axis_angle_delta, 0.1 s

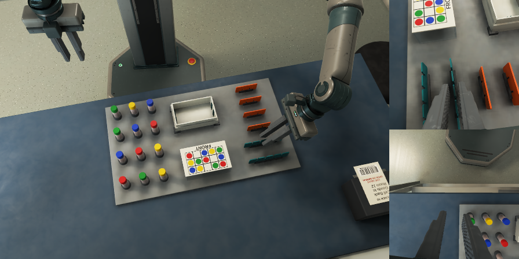R 464 -147 1054, 0 0 -100, 0 100 0, 28. L 662 396 850, 7 -50 -87, -99 -14 0, 17. Base. Camera 1053 152 1791, -42 2 -91, 6 100 0

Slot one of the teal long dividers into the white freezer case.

right position: 0.0 0.0 0.0
left position: 0.0 0.0 -0.4
base: 0.0 0.0 0.0
